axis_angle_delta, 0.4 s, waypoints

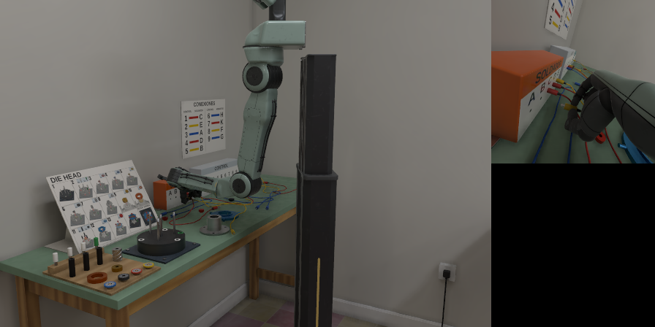R 410 -420 45, 11 -46 -88, -54 -77 34, 0, tips 22 41 129, 25 67 131, 8 53 76, -14 52 67. Base. Camera 132 1633 586, 1 -98 -18, -100 -1 0

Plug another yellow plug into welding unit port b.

position: 3.4 -1.9 -0.3; rotation: -0.56 -0.63 -0.54 1.6; gripper: 0.0; thumb: 0.1 0.9 -0.4; index: 0.1 -0.8 -0.5; middle: 0.0 0.0 0.0; ring: 0.0 0.0 0.0
base: 0.0 0.0 0.0
